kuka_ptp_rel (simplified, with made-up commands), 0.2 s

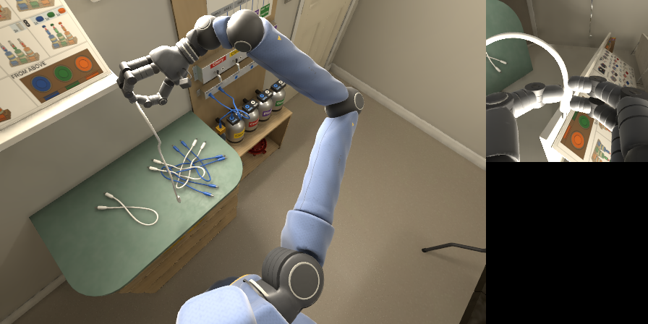R joints 111 67 -69 111 -51 44 96, 668 -204 1458, 19 89 -42, 9 41 91, 5, tips 0 -16 158, 15 10 160, -15 14 160. Torso joints 641. Base. Camera 156 -89 1950, 32 -36 -88, -69 -72 5

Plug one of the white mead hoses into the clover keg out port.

GRIP(0.0)
